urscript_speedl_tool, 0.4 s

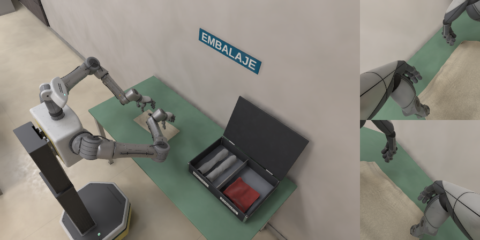R -63 1519 1320, 4 100 -2, 49 0 87, 69, tips 12 8 134, 25 92 135, 6 93 135, -11 95 132. L -220 1511 1463, -2 100 4, -85 1 -52, 70, tips 12 -8 134, 25 -95 136, 6 -94 135, -11 -94 131. Base. Camera 1603, 2 75 67, 100 -2 0

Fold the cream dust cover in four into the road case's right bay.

speedl(in_tool([0.018, 0.036, -0.024, -0.01, 0.03, -0.67]), a=5) # right
rq_move(128) # right
set_thumb([0.001, 0.007, 0.000]) # right
set_index([0.000, -0.011, 0.000]) # right
set_middle([0.000, -0.012, 0.000]) # right
set_ring([0.000, -0.016, 0.000]) # right
speedl(in_tool([0.044, 0.026, -0.017, 0.02, 0.01, 0.58]), a=5) # left
rq_move(126) # left
set_thumb([0.000, -0.012, 0.000]) # left
set_index([0.000, 0.015, 0.000]) # left
set_middle([0.000, 0.015, 0.000]) # left
set_ring([0.000, 0.015, 0.000]) # left
set_base([0.000, 0.000, 0.000])
